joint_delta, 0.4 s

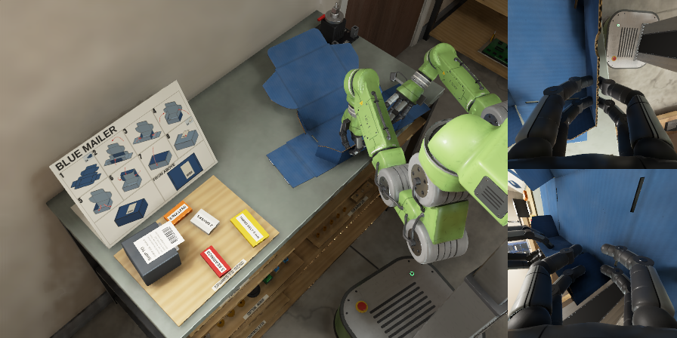R joints 12 -16 77 27 92 -127 117, 475 -95 40, -7 75 -65, 15 -64 -75, 27, tips 19 -22 147, 18 21 146, -18 21 147, -18 -19 146. L joints -18 -22 87 40 61 -145 77, 436 68 63, -13 0 -99, -99 0 13, 0, tips 18 8 145, 18 -5 145, -18 -4 145, -18 9 145. Torso joints 732. Base. Camera -193 823 1338, 47 -29 -83, -53 -85 0

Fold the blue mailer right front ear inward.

R489486507506498507499499t499501500i500500500m500500500r500495501 L499506497496500500500500t500480488i500528484m500528483r500469480 B500500500
